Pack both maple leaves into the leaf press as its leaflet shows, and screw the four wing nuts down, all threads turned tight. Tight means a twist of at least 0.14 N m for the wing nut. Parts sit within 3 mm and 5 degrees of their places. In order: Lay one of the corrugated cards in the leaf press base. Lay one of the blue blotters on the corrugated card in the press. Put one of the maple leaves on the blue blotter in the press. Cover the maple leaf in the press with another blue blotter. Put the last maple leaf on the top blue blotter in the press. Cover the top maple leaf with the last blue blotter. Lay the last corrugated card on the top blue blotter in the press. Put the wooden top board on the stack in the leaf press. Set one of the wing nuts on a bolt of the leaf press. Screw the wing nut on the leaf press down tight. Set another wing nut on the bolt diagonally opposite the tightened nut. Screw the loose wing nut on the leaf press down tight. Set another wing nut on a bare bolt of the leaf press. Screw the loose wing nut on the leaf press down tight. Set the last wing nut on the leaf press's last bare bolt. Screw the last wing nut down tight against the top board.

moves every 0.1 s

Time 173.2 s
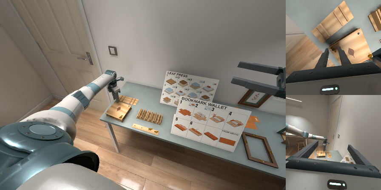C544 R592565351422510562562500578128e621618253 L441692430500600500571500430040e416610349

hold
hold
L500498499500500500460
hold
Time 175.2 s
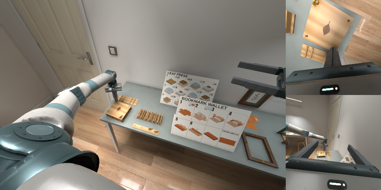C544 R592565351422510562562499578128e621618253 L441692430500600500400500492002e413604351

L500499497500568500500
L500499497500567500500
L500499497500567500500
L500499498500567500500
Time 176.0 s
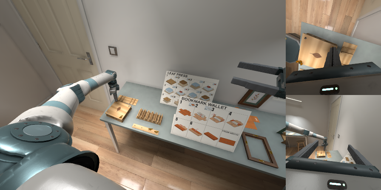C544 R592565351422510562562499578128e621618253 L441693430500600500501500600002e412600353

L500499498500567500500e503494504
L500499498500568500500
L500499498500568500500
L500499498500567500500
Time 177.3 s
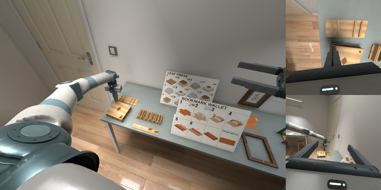C544 R592565351422510562562499578128e621618253 L441693430500600500599500484002e411597354

hold
hold
hold
L501497499500488500500
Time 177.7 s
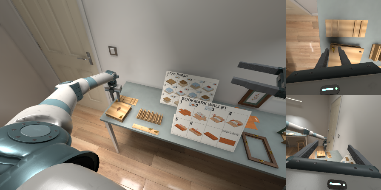C544 R592565351422510562562499578128e621618253 L441693430500600500599500483040e411597354

L501496499500466500500
L504491495500458500500e500498501
L510482489500468500500
L521479480500479500500
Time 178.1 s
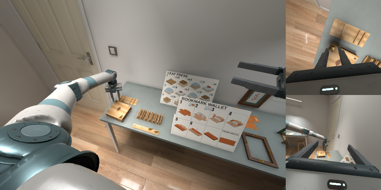C544 R592565351422510562562500578128e621618253 L442691428500600500597500522040e410597353

L533483470500482500500
L541491462500480500480
L545496459500478500500
L546499459499477500500
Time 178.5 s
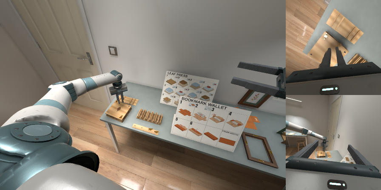C544 R592565351422510562562499578128e621618253 L456687417500600501589500545020e405597351

L546500459499476500500
L546502459499476500500
L546502459500476500500
L546503459500477499500e516515500
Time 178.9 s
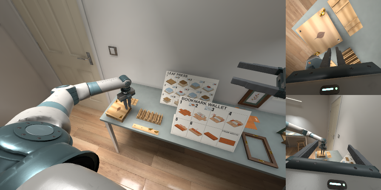C544 R592565351422510562562500578128e621618253 L472687403500600500573500569020e407601350

L546504458500477499500
L546504458499477500500
L546505459499477500500
L546505459500477500500
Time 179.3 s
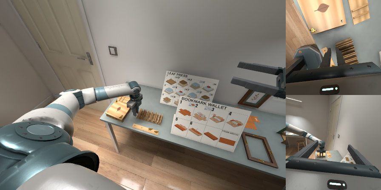C544 R592565351422510562562499578128e621618254 L488689389500600500550500586020e414608350

L545507459500477500500
L545508459500476500500
L545510460500476500500
L541512463500480500500
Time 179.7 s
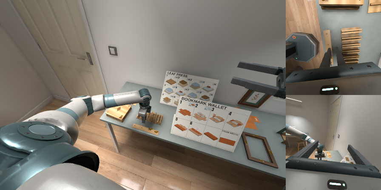C544 R592565351422510562562499578128e621618254 L504692375500600500523500597020e424617347

L533514470500485500500
L522512479500491500500
L511507489
hold
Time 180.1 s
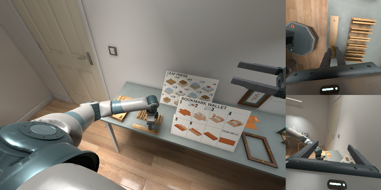C544 R592565351422510562562500578128e621618254 L513697367499600500509500600020e431623344

hold
hold
L500499499
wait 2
L500500500
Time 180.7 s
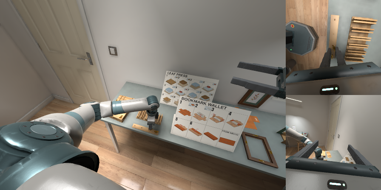C544 R592565351422510562562500578128e621618254 L514697367500600500509500600020e432623344

hold
hold
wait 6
L500508500500494500500
L501515500500489500500
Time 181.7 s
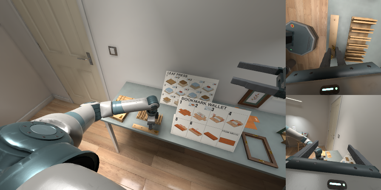C544 R592565351422510562562499578128e621618254 L514698367500600500508500600020e432624344

L502518499500487500500
L502515499500489499500
L501509498
hold
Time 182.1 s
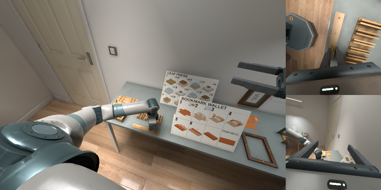C544 R592565351422510562562500578128e621618254 L514703367500600500495500600020e433627342

L499500499
hold
hold
L500499499500500500480
hold
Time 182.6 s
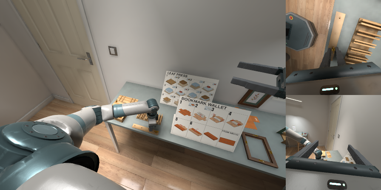C544 R592565351422510562562499578128e621618254 L514704367500600500494500600015e433627341

hold
L500499498
L500498498
L500492498
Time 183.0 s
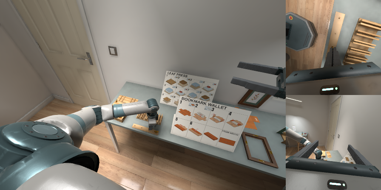C544 R592565351422510562562500578128e621618253 L514704367500600500494500600002e433627341

L499484499500499500500
L492478507500494500500
L484477517500488500500
L477480526500482500500
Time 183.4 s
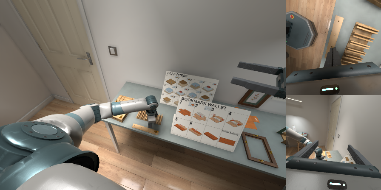C544 R592565351422510562562499578128e621618254 L512698370500600500487500599002e431625343

L473483530500479500500
L471487531500477500500
L470489532500476501500
L471490531500476501500
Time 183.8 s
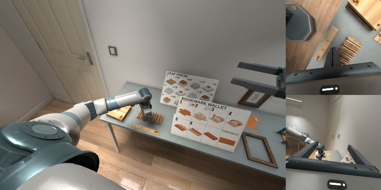C544 R592565351422510562562500578128e621618253 L504693380501600500464500593002e425621344

L471490532501477501500
L470491532501477500500
L470492532501477500500
L470492533500477500500
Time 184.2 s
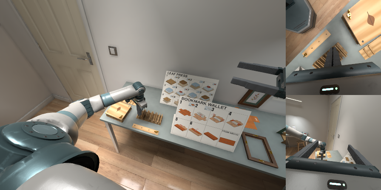C544 R592565351422510562562499578128e621618253 L492690393500600500436500577002e421618345

L471492533500477500500
L471493533501477500500
L471494532501476500500
L470495533501476500500
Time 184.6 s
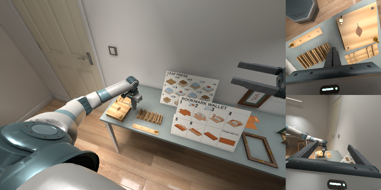C544 R592565351422510562562499578128e621618253 L481688405500600500417500555002e419616346

L469496533500478500500
L473500529501484501500
L479504522501491501500
L488504512
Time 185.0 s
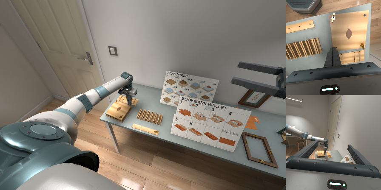C544 R592565351422510562562499578128e621618253 L472688416500600500407500536002e420614348

hold
hold
L500498499
hold
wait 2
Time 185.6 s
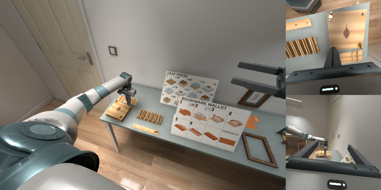C544 R592565351422510562562499578128e621618253 L470689417500600500407500536002e420614348

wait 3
L500500498
L500502498
L500503498
L499503498
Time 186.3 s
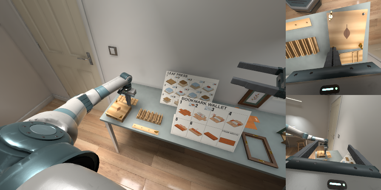C544 R592565351422510562562499578128e621618253 L470690417500600500407500536002e420614348

L499503498
L500504498
L500504498
L500504498
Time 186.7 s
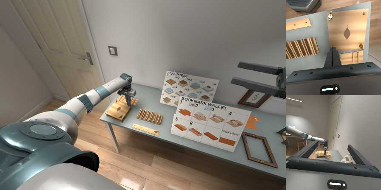C544 R592565351422510562562499578128e621618253 L470691417500600500407500536002e420614348

hold
hold
hold
L500500498
L500496498
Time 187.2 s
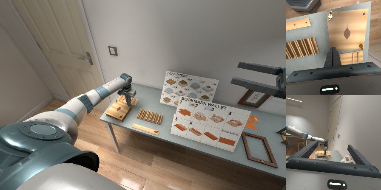C544 R592565351422510562562499578128e621618254 L470691417500600501407499536002e421614348

hold
L500495498
hold
hold
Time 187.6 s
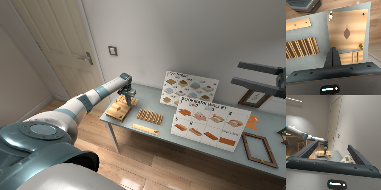C544 R592565351422510562562499578128e621618253 L470691417500600500407500536002e420614347

hold
hold
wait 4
L500499498
L500500497
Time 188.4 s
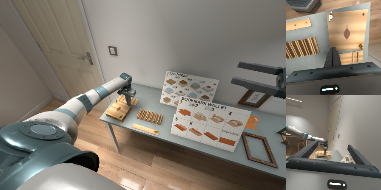C544 R592565351422510562562499578128e621618253 L470691417500600500407500536002e420614348

L499501497
L500503498
L500504499
L500504499
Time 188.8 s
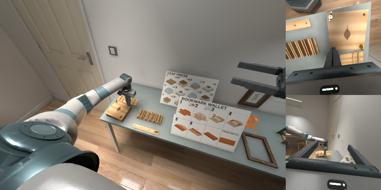C544 R592565351422510562562499578128e621618254 L470692417500600500407500536002e420615347

L500503499
hold
hold
L500500499500500499500
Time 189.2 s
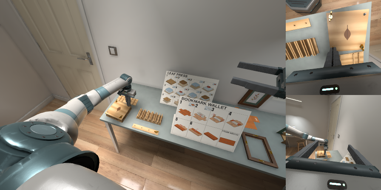C544 R592565351422510562562500578128e621618253 L470692416499600499407500536002e421615347

hold
hold
L500499499
L500498499501500500538
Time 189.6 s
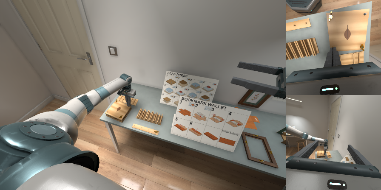C544 R592565351422510562562499578128e621618254 L470692417500600499407500536002e421615348

hold
hold
hold
L501498498500496500500
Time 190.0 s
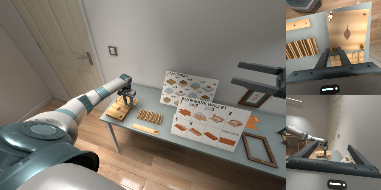C544 R592565351422510562562499578128e621618253 L470692417500600500406500535040e420615347

L500498498500479500500e504501501
L500498498500459500500
L500498499500446500500
L501499498500441500500
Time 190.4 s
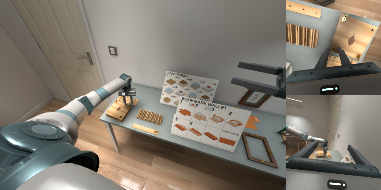C544 R592565351422510562562499578128e621618253 L470692417500600500401500487040e421616346

L501499498500440500500
L500499498500439500500
L500498499500439500500
L500499499500440501500
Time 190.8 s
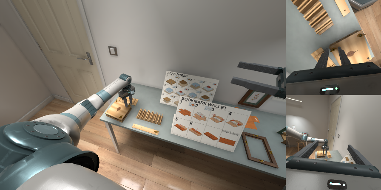C544 R592565351422510562562499578128e621618253 L470692417501600500436500423040e424621344

L500499498500440501500
L500499498500440501500e514511495
L500498499500439500500
L500499499500439500500
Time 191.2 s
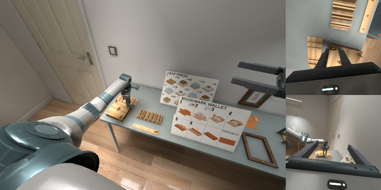C544 R592565351422510562562500578128e621618253 L470692417501600499505499400040e428625341

L500499498500440501500
L500499498500443501500
L500498499500460501500
hold
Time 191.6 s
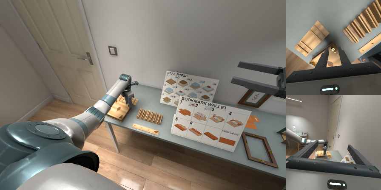C544 R592565351422510562562499578128e621618254 L470692416500600499562499421040e434630339

hold
L500499499501499500460
hold
hold
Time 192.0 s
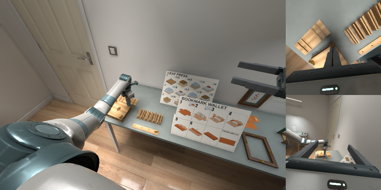C544 R592565351422510562562499578128e621618253 L470692416500600500564500423002e435630338

hold
L500499498500504500500
L500499499500523500500
L500499499500545500500e488488509
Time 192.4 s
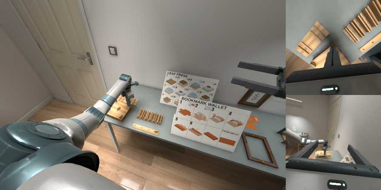C544 R592565351422510562562499578128e621618254 L470692417500600500551500414002e434630339

L500499499500560500500
L500499498500565500500
L500499498500566500500
L500499498500566500500
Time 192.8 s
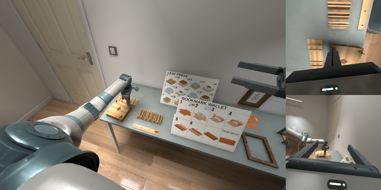C544 R592565351422510562562499578128e621618253 L470692417500600500474500403002e428625342

L500499498500567500500
L500499498500567500500e490483511
L500499498500567500500
L500499498500566500500
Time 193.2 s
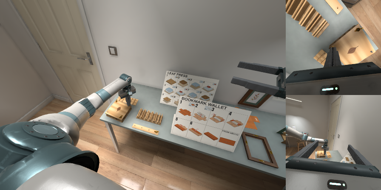C544 R592565351422510562562499578128e621618253 L470692417500600500412500453002e423619345

L500499498500566500500
L500499497500567500500
L500499497500567500500
L500499497500567500500
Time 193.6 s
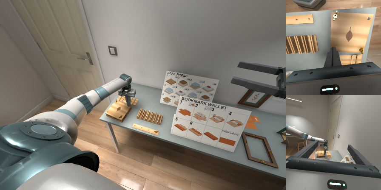C544 R592565351422510562562500578128e621618253 L470692417501600500406501533002e420615347

L499499498500567501500
L499499498500567501500
L499499498500566500500
L499499498500566500500
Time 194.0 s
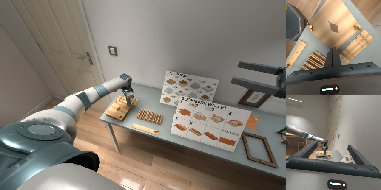C544 R592565351422510562562499578128e621618253 L470692417500600500451500587002e418611349

L499499498500567500500
L499499499501567500500
L499499499501567500500
L499499499501567500500
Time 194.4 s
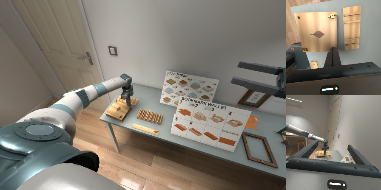C544 R592565351422510562562499578128e621618254 L470692416500600500540500592002e417607351

L499499499500567500500
L499499499500566500500
L499499499500566500500
L499499500500567500500e502490506
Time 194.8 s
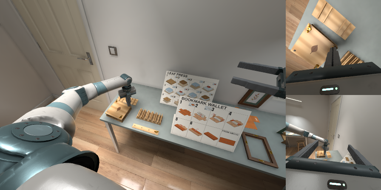C544 R592565351422510562562499578128e621618254 L470692416500600500594500533002e416604353

L499499500500567500500
L499499500500563500500
L499499500500544500500
hold
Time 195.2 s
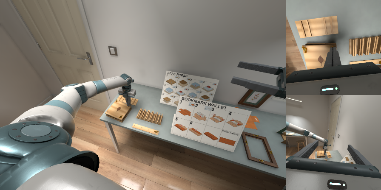C544 R592565351422510562562499578128e621618254 L470692416500600500595500467002e416601354

L500499500500507500500
hold
hold
L500499500500500500538
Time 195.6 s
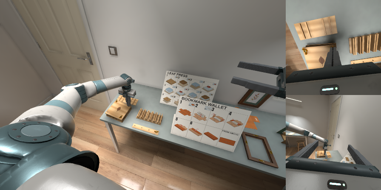C544 R592565351422510562562499578128e621618254 L470692416500600500593500464002e416601354

hold
hold
hold
L500498498501495500500
